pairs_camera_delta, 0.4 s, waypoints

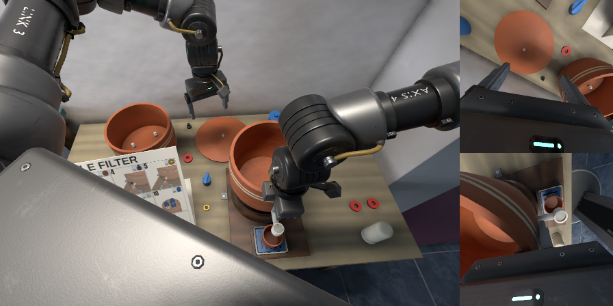R 114 126 543, 0 51 86, 7 86 -51, 13. L -67 -141 716, 0 54 84, -91 35 -23, 102. Base. Head 26 57. Camera 718, 0 -54 -84

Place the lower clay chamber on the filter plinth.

R: position x=+0 y=-2 z=+1 rotation rx=+3.6 ry=+0.0 rz=-0.1 grip=-13 | L: position x=+0 y=+1 z=-2 rotation rx=+0.1 ry=+0.0 rz=+0.0 | base forward=+0 left=+0 turn_left=+0.0
